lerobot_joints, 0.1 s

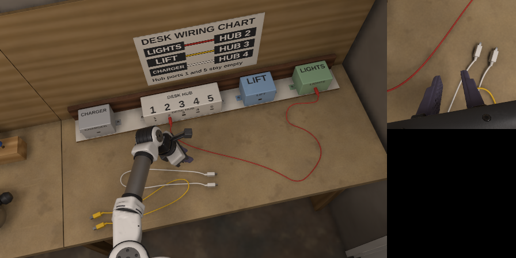R joints -60 96 104 90 58 68 59, 765 65 95, -4 -43 -90, -98 -17 12, 31. Torso joints 645. Base. Camera 315 139 1180, 44 -11 -89, -35 -93 -6
{"j1.pos": -60.4, "j2.pos": 96.4, "j3.pos": 103.6, "j4.pos": 90.1, "j5.pos": 58.3, "j6.pos": 67.8, "j7.pos": 58.6, "grip.pos": 28, "t1.pos": 644.7, "forward.pos": 0.0, "left.pos": 0.0, "turn_left.pos": 0.0}

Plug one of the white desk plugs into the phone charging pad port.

{"j1.pos": -62.1, "j2.pos": 91.9, "j3.pos": 102.3, "j4.pos": 89.5, "j5.pos": 55.8, "j6.pos": 71.9, "j7.pos": 69.2, "grip.pos": 28, "t1.pos": 644.6, "forward.pos": 0.0, "left.pos": 0.0, "turn_left.pos": 0.0}
